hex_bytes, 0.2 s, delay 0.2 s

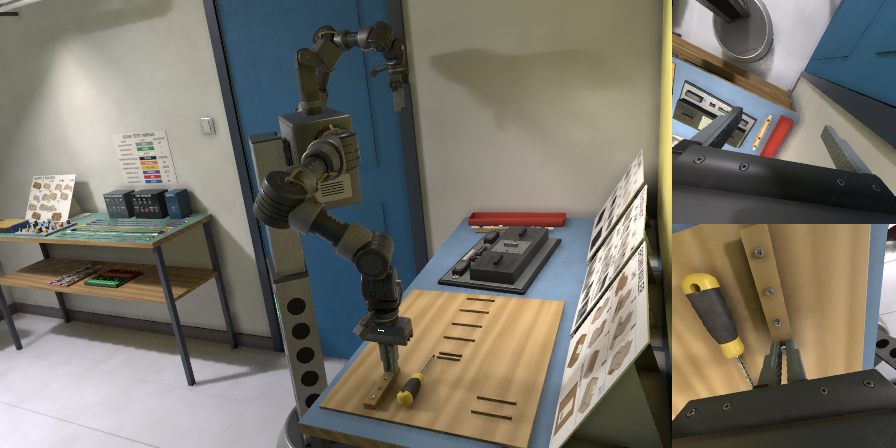R 24 704 1110, 0 100 0, -89 0 46, 8. L 211 229 2117, 0 100 0, 24 0 97, 110. Base. Camera 738, -4 30 95, 99 15 0

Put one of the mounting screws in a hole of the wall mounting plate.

8027FC71F800800800FEC800800800800800800000800800800
